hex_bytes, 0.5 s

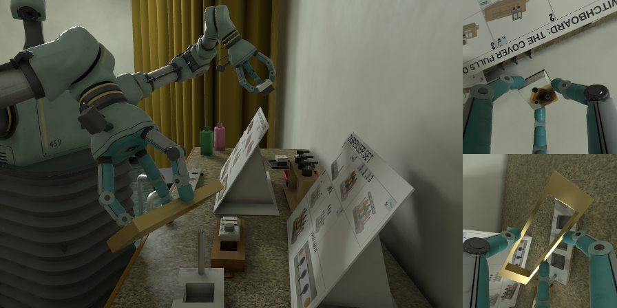R -86 184 428, 54 77 -33, -69 64 34, 65, tips 0 -39 147, 32 27 149, -32 27 149. L 99 64 1134, 60 80 2, -10 5 99, 47, tips 0 27 146, 29 -17 146, -29 -17 146. Base. Camera 430, 0 25 97, 100 -1 0

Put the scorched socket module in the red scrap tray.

7FD8047F4800800800A6180080080080080080080080080080480A7F87FF7FE801C7480080080080080080080080080065BAB2741
